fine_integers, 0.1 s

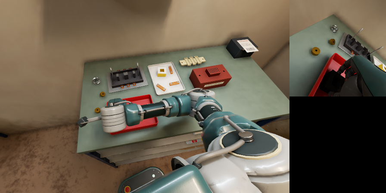R 407 -20 35, -1 0 -100, 98 -22 -1, 27, tips 15 17 124, 15 74 125, 6 45 63, -10 42 56, -22 42 51. Base. Head -24 57. Camera 117 -31 605, 49 -22 -84, -41 -91 0
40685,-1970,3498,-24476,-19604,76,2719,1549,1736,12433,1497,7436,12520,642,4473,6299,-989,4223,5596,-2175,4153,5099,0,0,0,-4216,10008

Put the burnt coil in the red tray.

40685,-2022,3465,-24465,-19606,87,2755,1549,1627,12433,1493,7570,12530,643,4479,6297,-1000,4246,5568,-2137,4153,5097,3,1,-3,-4212,10004
